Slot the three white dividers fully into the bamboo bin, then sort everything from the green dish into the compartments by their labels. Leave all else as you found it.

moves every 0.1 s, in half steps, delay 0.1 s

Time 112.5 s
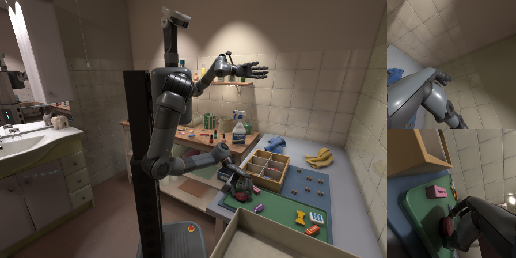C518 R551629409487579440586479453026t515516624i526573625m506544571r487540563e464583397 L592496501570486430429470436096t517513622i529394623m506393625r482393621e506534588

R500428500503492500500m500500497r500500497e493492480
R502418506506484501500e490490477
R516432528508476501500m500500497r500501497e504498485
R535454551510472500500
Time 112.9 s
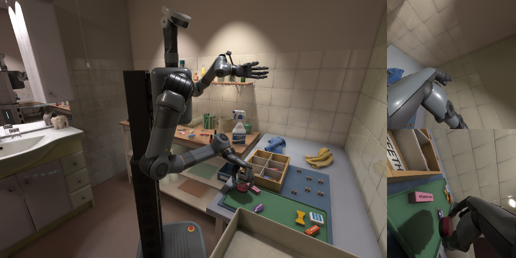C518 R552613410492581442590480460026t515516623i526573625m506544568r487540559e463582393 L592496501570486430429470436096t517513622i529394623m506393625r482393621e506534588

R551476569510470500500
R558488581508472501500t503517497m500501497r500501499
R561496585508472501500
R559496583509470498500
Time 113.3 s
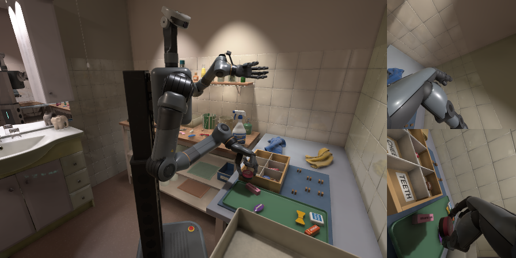C518 R561609423502584446596483476026t515516623i526573625m506544565r487542558e470585396 L592496501570486430429470436096t517513622i529394623m506393625r482393621e506534588

R558496581512470499500
R558496581512470499500
R559496583512470499500e558506521
R559498583510470500500e573502508
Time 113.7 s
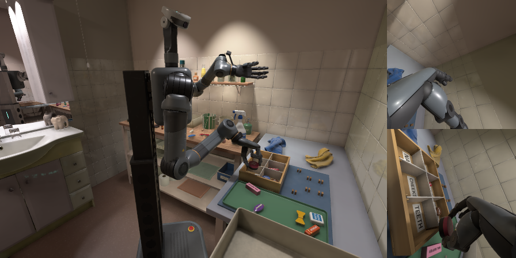C518 R574608442513588454599484497027t515516623i526573625m506545563r487542557e482588402 L592496501570486430429470436096t517513622i529394623m506393625r482393621e506534588

R561498582510472500500e581496505
R560500577510474500500e570494513
R550506567510476500500e548494514
R537512553510478500500e530496507
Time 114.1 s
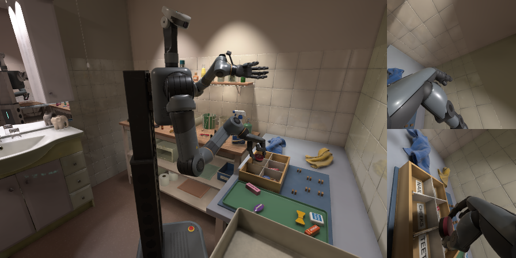C518 R587608460521591463597483516027t515516623i526573625m506545563r487542557e498587405 L592496501570486430429470436096t517513622i529394623m506393625r482393621e506534588

R522514529507482500500
R509514508504488499500
R502510499504494499500
hold
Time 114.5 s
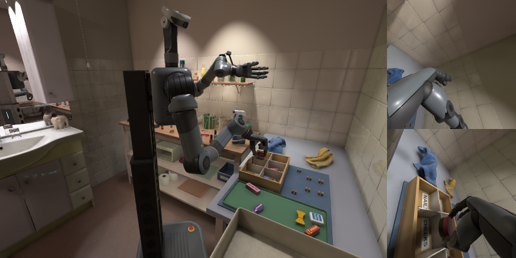C518 R593610468526592470594482528027t515516623i526573625m506545563r487542557e502587406 L592496501570486430429470436096t517513622i529394623m506393625r482393621e506534588

R500500500
hold
hold
hold
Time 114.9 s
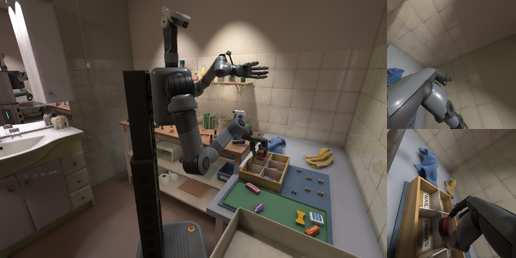C518 R593611468526592472594482528027t515516623i526573625m506545563r487542557e502587405 L592496501570486430429470436096t517513622i529394623m506393625r482393621e506534588

R500520500
R501542502499498498500
R501556502
R500556500
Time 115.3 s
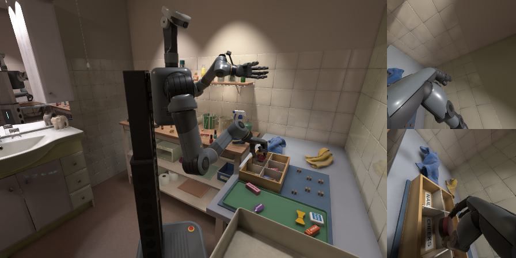C518 R593617468527592472594482529027t515516623i526573625m506545563r487542557e501587405 L592496501570486430429470436096t517513622i529394623m506393625r482393621e506534588

R499550498
R499540498
R500530500
R498520501t502513498i499487497r500501499
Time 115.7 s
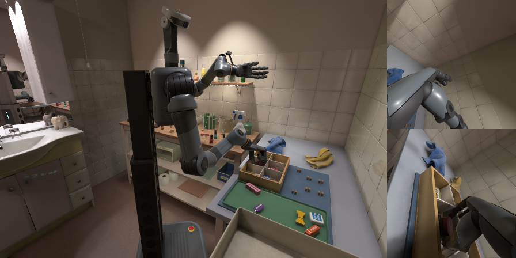C518 R593627468527592472594482529027t515516623i526573625m506545563r487542557e500587405 L592496501570486430429470436096t517513622i529394623m506393625r482393621e506534588

R500510500t501504500i500496500r500500499
Rt500499500i500501500r500499500
Rt500499500i500501500r500499501
Rt500498500i500501500
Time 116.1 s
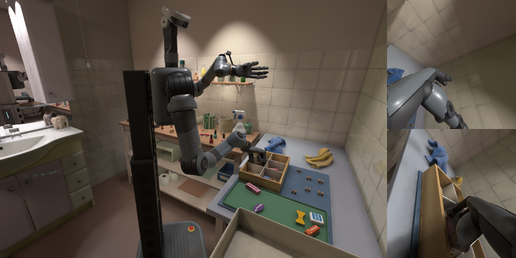C518 R593628468527592472594481529028t515515623i526574625m506545563r487542557e500587405 L592496501570486430429470436096t517513622i529394623m506393625r482393621e506534588

Rt500498500i500502500
Rt501496500i501506500m500500502r500500501
Rt501497500i500505500m500499506r500499505
Rt501499500m500498507r500498506
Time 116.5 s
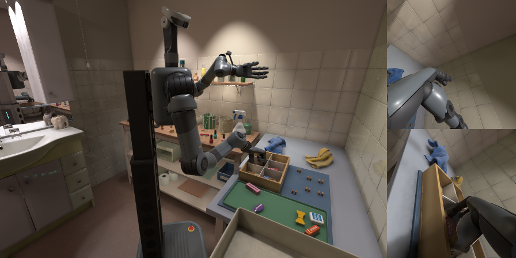C518 R593629468527592472594482529034t516512623i526579625m506545564r487542558e500587405 L592496501570486430429470436096t517513622i529394623m506393625r482393621e506534588

Rt501501500m500499507r500499506
Rm500500506r500500504
Rr500500503
hold
